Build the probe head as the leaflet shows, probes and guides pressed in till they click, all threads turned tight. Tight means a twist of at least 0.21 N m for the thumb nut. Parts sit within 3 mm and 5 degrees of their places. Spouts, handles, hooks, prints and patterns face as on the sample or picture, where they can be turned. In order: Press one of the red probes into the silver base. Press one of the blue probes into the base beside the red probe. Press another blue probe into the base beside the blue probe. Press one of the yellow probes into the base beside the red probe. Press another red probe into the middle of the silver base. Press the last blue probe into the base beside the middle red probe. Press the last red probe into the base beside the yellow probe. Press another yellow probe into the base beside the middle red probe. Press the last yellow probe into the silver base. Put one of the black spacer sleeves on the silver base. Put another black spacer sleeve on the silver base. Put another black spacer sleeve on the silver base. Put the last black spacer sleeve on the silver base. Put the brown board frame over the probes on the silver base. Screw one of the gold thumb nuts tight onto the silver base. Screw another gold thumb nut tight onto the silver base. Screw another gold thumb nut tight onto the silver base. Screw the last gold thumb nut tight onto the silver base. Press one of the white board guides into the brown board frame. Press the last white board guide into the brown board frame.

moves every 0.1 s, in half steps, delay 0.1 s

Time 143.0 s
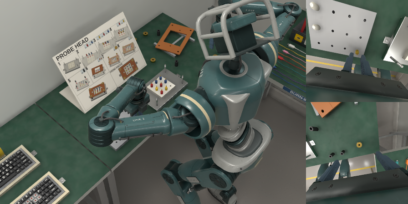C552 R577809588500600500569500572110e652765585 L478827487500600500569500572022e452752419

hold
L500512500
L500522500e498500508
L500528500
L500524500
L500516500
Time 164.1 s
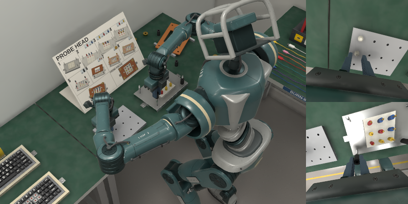C552 R499820512500600500568500573016e543768573 L446830471499600500569500572028e460760399

R499532502
R500542500
R500548500
R500558500
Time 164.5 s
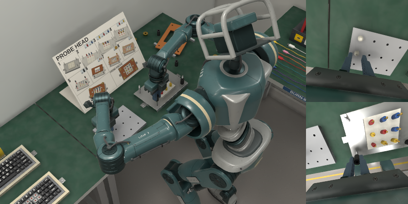C552 R499824512499600500568501573016e543771573 L446830471499600500569500572028e460760399

R498556499
R500524500
R500510500
hold
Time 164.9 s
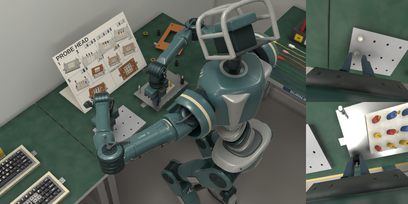C552 R499834512500600500568500573016e544775572 L446830471499600500569500572028e460760399

R500500500
hold
R500500500500500500512
hold
hold
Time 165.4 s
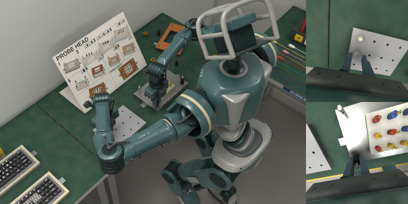C552 R499834512500600500568500573021e544775572 L446830471499600500569500572028e460760399

hold
R500496500 L500498500
R500484500 L500490500
R500466500 L500482500
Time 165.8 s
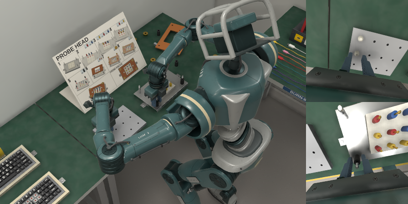C552 R499833512500600500568500573028e544775572 L446830471499600500569500572028e460760399

R501448502 L500494500
R505438512 L500512500
R517444541 L500518500
R529460571500500500506 L500508500
